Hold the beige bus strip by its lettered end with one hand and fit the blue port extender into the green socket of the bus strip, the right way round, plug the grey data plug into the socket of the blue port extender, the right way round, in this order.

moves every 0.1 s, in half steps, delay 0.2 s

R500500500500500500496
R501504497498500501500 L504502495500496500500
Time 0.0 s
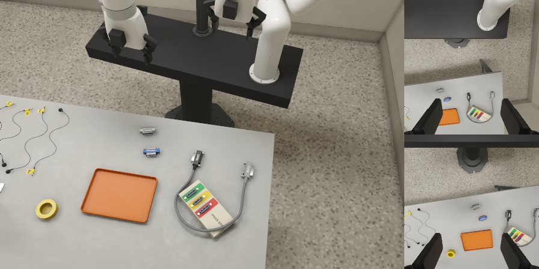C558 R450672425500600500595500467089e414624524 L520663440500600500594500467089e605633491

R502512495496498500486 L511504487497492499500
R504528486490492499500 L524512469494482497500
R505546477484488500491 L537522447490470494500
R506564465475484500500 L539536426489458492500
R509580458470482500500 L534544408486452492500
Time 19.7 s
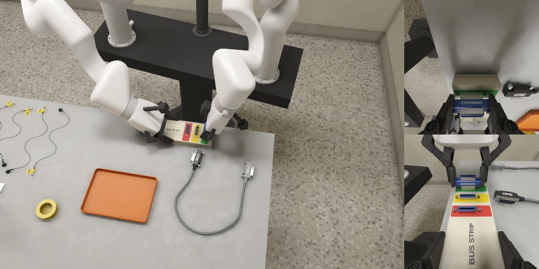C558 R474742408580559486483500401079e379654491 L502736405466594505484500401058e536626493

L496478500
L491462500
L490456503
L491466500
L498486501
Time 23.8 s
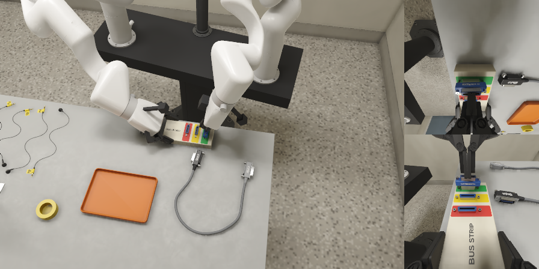C558 R474742408580559486483500401079e379654491 L501729405466594505484499401000e535627498

L498510508
L499514510
L498520513
L499528514504502500500
L499530514
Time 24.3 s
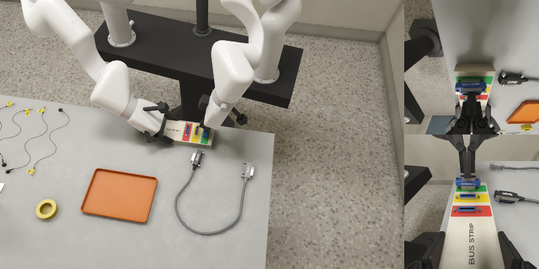C558 R474742408580559486483500401079e379654491 L501729405466594504484498401000e535627498

L500532516
hold
L501528513
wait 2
L501522511
L502514508502500499500
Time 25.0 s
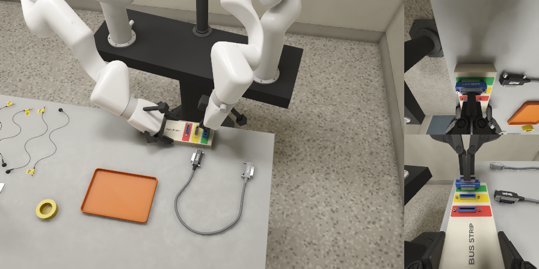C558 R474742408580559486483500401079e379654491 L500729405466594505484499401000e535626497

L504498503500500496500
L508480493499500489510
L513460479495502478507
L518448467492504465539
L524456461491506455500
L530470456492506448540
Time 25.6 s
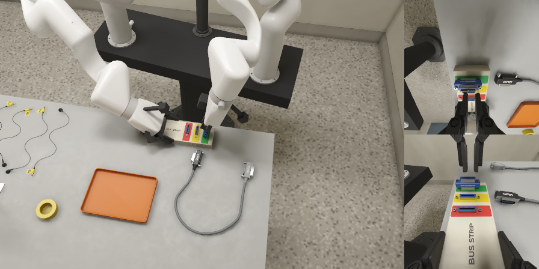C558 R474742408580559487483500401079e379654491 L502724403476597503483498401013e532628500

L535484448491506443537
L540494444491506443525
L543506442491506443500
L547514440491506443500
L544524444492506445500
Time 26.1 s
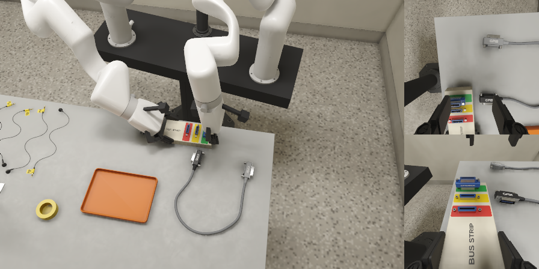C558 R474742408580559486483500401079e379654491 L511719391521598495477500403067e518637498

L548530446492504445500
L545538450493504447500
L539540458496504452500
L536536466496504463500
L528528476496504477500
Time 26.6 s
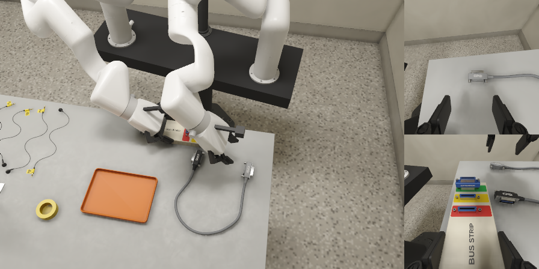C558 R474742408580559486483500401079e379654491 L522726377563577488475506403067e501656489

L517520486498502488500
L510510492
L501504497
hold
hold
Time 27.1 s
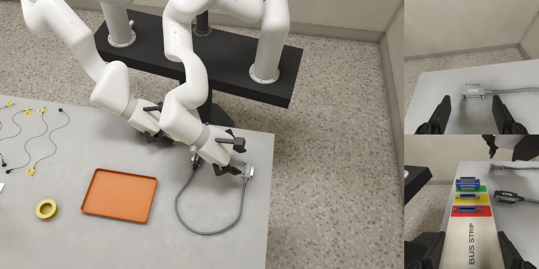C558 R474742408580559486483500401079e379654491 L527732373573567487475509404067e495666484

hold
L504506500
L509516500
L515530498498500501500
L519538497
L521540497498502501500
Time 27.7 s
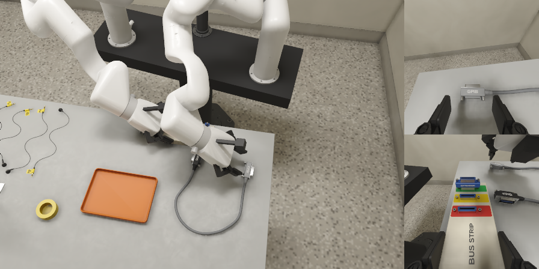C558 R474742408580559486483500401079e379654491 L529734372573567486474509404067e495667484

L517534497
L511522499
L505512497
L502506499
L500502500500500500460
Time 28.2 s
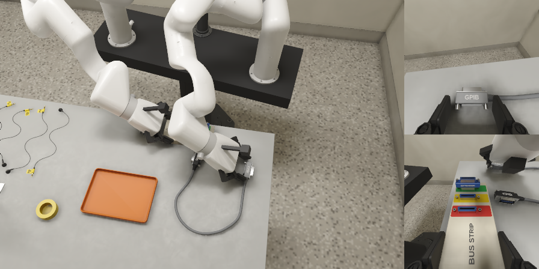C558 R474742408580559486483500401079e379654491 L532741372573567485474507404067e495669483

L500500500500500500460
L500500500500500500460
L500500500500500500460
L500498500501500502490
L498492501499500503490
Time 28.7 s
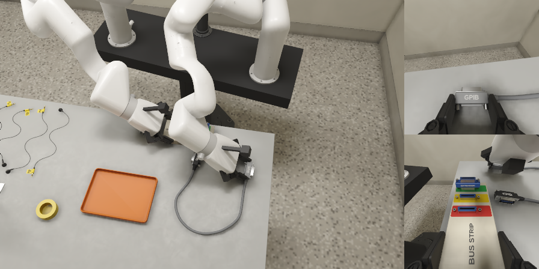C558 R474742408580559486483500401079e379654491 L533742371573567485474507404054e494669483

L497482502500500504490
L492464502501500511500
L489450501503498521500
L485440502503496539500
L479442503506496552500
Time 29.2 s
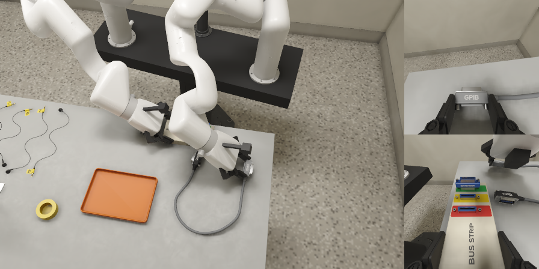C558 R474742408580559486483500401079e379654491 L531737372569571485473507404054e496666483

L477446504508496560500
L473454506510496563500
L473462506511494565500
L468466504509494566500
L466474505511494565500
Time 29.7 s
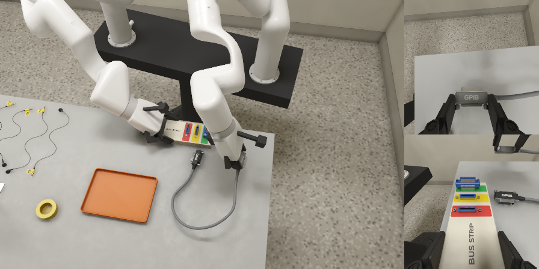C558 R474742408580559486483500401079e379654491 L526724373530595493475501403054e511644482

L465480508512496567500e580454476
L465488508514496566500
L464492509514494566500
L462498510514494566500
L463502511512494562500
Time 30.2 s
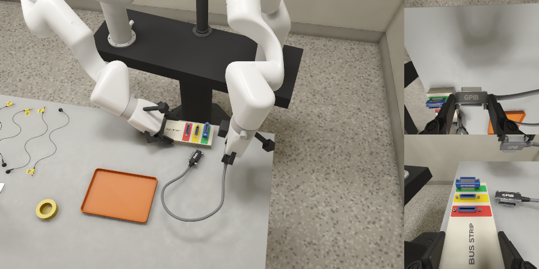C558 R474742408580559486483500401079e379654491 L517719375475597504480498402054e531630476

L465506510511496553500
L468508509508498544500
L477508508507498528500
L485508506503498514500
hold
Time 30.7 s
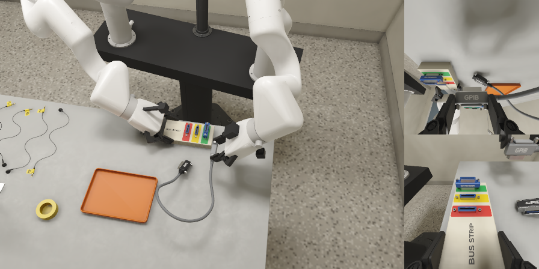C558 R474742408580559486483500401079e379654491 L509720377436576511484500401054e539629468

L497504502
L500500500498500501500
hold
hold
hold
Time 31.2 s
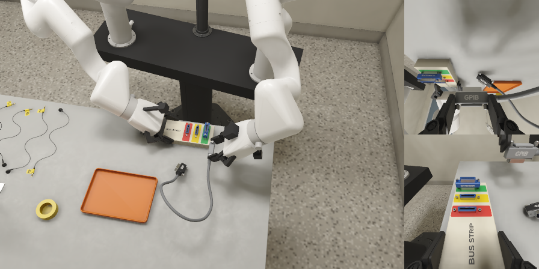C558 R474742408580559486483500401079e379654491 L508721378433573511485500401054e539630467

hold
hold
hold
L501500506
L503502517499500498500
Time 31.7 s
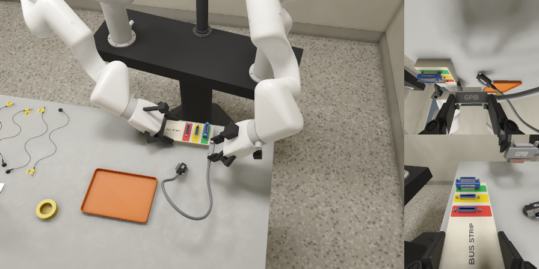C558 R474742408580559486483500401079e379654491 L508721378433573510485500401054e539630467

L506504536498500497500
L508504552499500494500e544472546
L509506566498498492500
L504508573498498492500
L496510575
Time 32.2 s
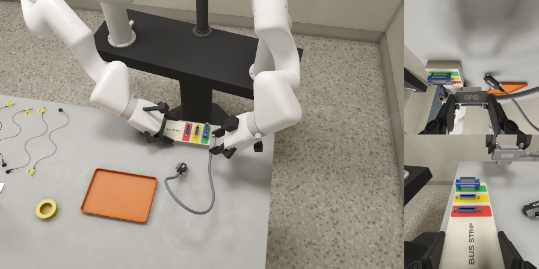C558 R474742408580558486483500401079e379655491 L509721386435575510485500401054e544626472

L488510569
L476504556
L476502543
L483500523
L489502513
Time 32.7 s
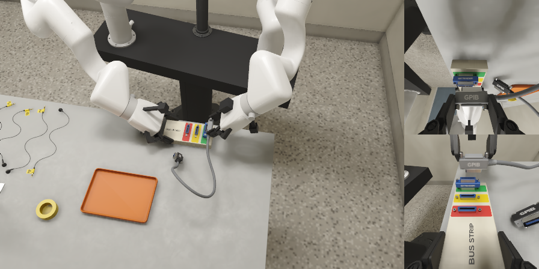C558 R474742408580559486483500401079e379655491 L506723402437577509486500401054e574622482

hold
L497500504
hold
hold
hold
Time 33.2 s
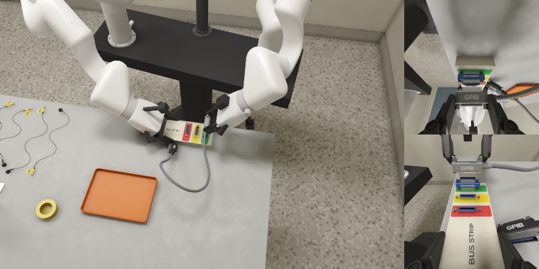C558 R474742408580559486483500401079e379654491 L504724405437577509486500401054e577623483

L500500500501502502500
L500504500500502504500
L500508500
L500512500500500504500
L499514503
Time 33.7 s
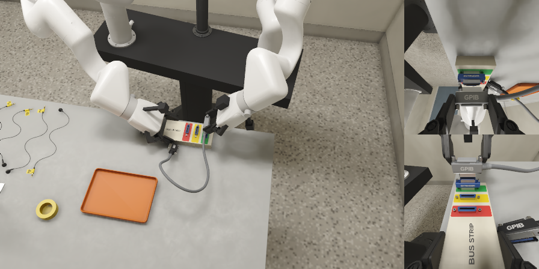C558 R474742408580559486483500401079e379654491 L504724405436576510485500401054e577623482

L500514504500500500500
L503514505
L501516506
hold
hold
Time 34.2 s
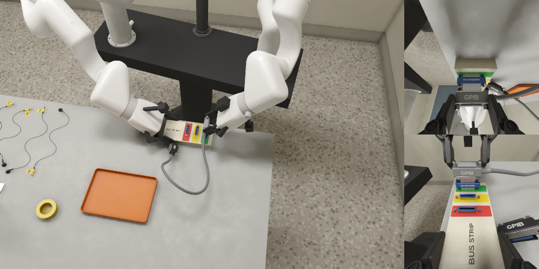C558 R474742408580559486483500401079e379654491 L504726405435575510485499401054e575622481

hold
L501514506
L502516508
L502520508
L502524508502500495500
L503528510
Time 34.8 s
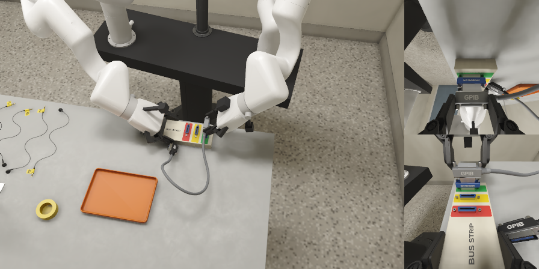C558 R474742408580559486483500401079e379654491 L504726405434575510485499401054e574622481

L503530510
L504530511
L502528512
hold
hold
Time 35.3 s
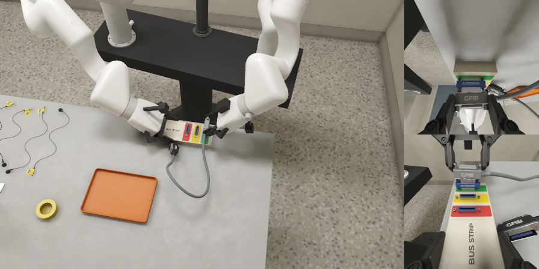C558 R474742408580559486483500401079e379654491 L504728405435575509485499401054e572622481

hold
hold
hold
hold
hold
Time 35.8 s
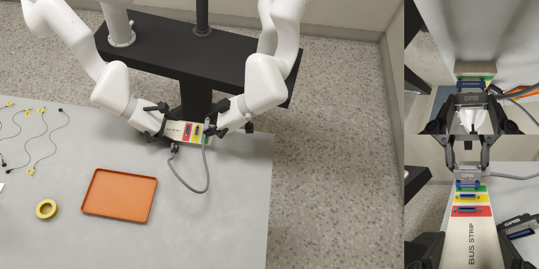C558 R474742408580559486483500401079e379654491 L504728405435575509485499401054e572622481

hold
hold
L500516509503502496500
L500508504501502497513
L501504502e503500496
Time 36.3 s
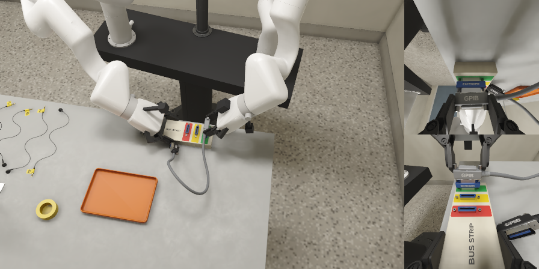C558 R474742408580559486483500401079e379654491 L504728405435575509485499401054e572622481

L499496498500500500500e506502499
Le507500501
R500500500500500500510
L502494499
L508488498500500500503
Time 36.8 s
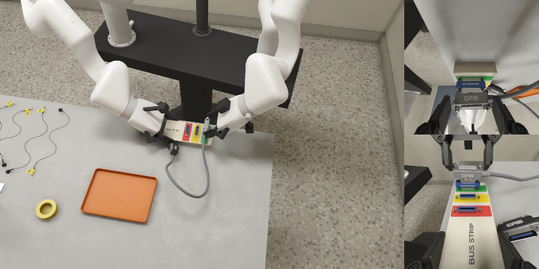C558 R474742408580559486483500401079e379654491 L505728405435575509485499401067e573622481

R497498502 L516472496
R492494502 L521456497500500500510
R483486503 L526434497
R474478503 L528420496500500500509
R462466505 L526416497
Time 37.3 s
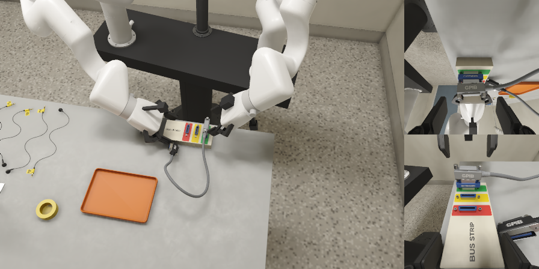C558 R473741408580559486483500401089e378654491 L508721404435575509485499401079e580623483

R456454508 L521424497502502499503e534510529
R448440508 L515446498
R445434508 L510466497
R449436508e500458550 L503484501
R458446507
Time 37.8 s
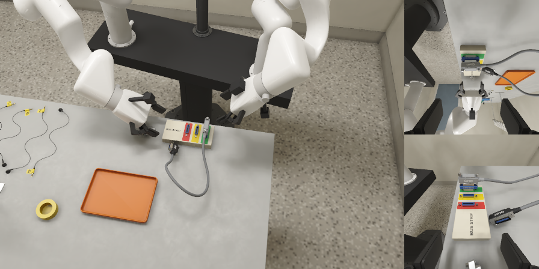C558 R462730410580559486483500401089e375647500 L513704403435575509485499401088e590626492

R473460506
R481476503
R493490499
R497496499500498500500
hold
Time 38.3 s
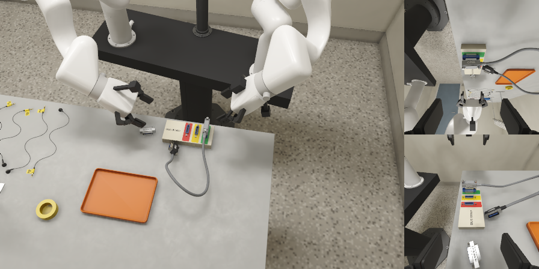C558 R454720411580559486483500401089e375639509 L514703403435575510485499401088e591626492

hold
hold
hold
hold
hold
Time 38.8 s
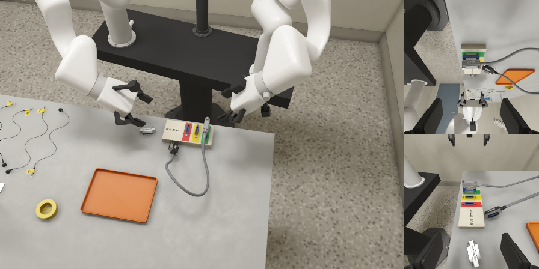C558 R454720411580559487484500401089e375639509 L513703403435575510485499401088e591626492

hold
hold
hold
hold
hold
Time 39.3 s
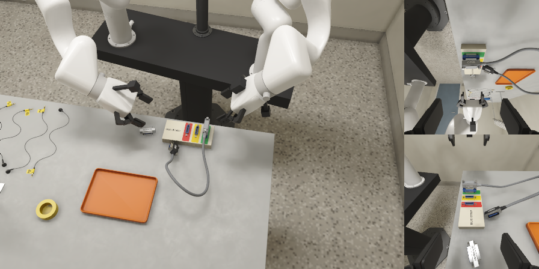C558 R454720411580559487484500401089e375639509 L513703403435575510485499401088e591626492

done
